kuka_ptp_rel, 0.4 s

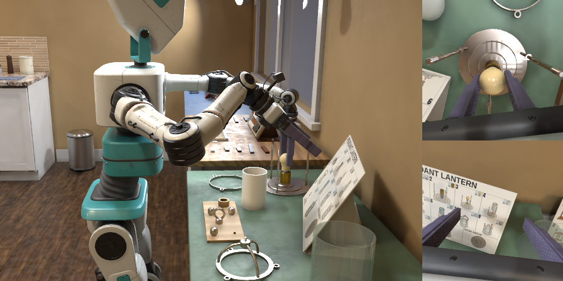R joints 75 64 -58 123 -129 83 58, 562 -292 325, 76 -5 -64, -7 -100 0, 128. L joints 87 18 -97 47 -87 83 -140, 622 196 114, 0 0 -100, -19 98 0, 48. Torso joints 400. Base. Camera 183 -1510 682, 8 96 -27, 100 -8 1

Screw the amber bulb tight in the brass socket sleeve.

R: PTP_REL {A1 0.00, A2 -0.10, A3 -0.04, A4 -0.11, A5 -0.04, A6 0.01, A7 -0.03}
L: PTP_REL {A1 -0.26, A2 -0.17, A3 0.45, A4 -0.31, A5 -0.39, A6 0.16, A7 -23.36}
L: GRIP(59.3)
